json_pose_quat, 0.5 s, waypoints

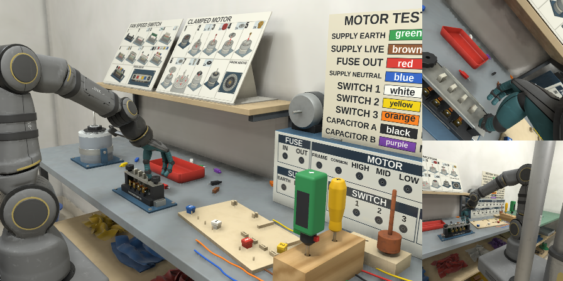R 434 132 88, 0 0 -100, 100 0 0, 36, tips 10 14 105, 20 62 106, 5 62 106. Base. Camera -135 -809 442, 61 76 -23, 78 -63 0
{"arm": {"position": [0.434, 0.132, 0.088], "rotation": [0.001, 0.709, 0.705, 0.001], "gripper": 0.036, "thumb": [0.010, 0.014, 0.105], "index": [0.020, 0.062, 0.106], "middle": [0.005, 0.062, 0.106]}, "base": [0.000, 0.000, 0.000]}

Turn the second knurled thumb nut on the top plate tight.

{"arm": {"position": [0.449, 0.106, 0.086], "rotation": [0.002, 0.707, 0.707, 0.001], "gripper": 0.023, "thumb": [-0.001, 0.026, 0.101]}}
